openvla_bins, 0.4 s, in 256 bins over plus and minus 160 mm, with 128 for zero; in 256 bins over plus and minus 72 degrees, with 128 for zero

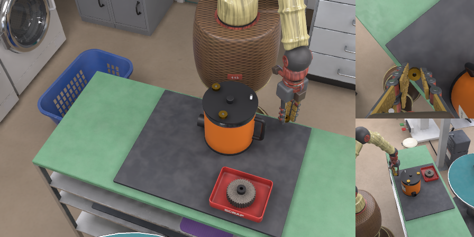R 377 -6 1512, 8 63 77, -83 46 -29, 25. Base. Camera 2124, -7 -63 -78

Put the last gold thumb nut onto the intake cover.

115 79 67 122 79 67 32 128 128 128
